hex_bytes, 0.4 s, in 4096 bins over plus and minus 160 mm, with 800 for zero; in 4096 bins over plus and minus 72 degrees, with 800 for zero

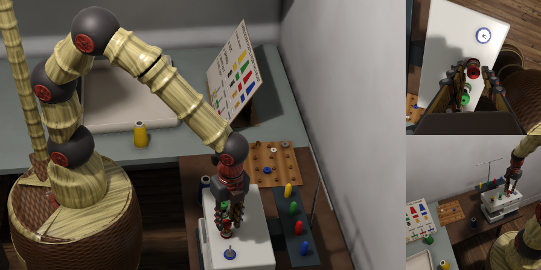R 68 1246 983, -1 100 1, -89 -1 -45, 32. Base. Camera 1521, 0 69 73, 100 0 0

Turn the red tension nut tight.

7FE7F67FC8077F72BAC0F800800800
